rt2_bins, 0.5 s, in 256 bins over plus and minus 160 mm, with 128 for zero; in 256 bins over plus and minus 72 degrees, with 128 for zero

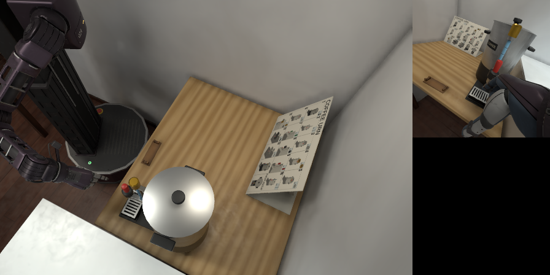R 204 -522 188, 14 35 -93, 93 -36 0, 54, tips 13 -6 104, 13 85 105, 5 36 62, -8 34 56, -18 33 50. Base. Camera 540 -880 1152, 5 47 -88, 100 -1 5

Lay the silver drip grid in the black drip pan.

1 128 128 128 128 128 128 83 128 128 128 128 128 128 128 128 128 128 128 128 128 128 128 128 128 128
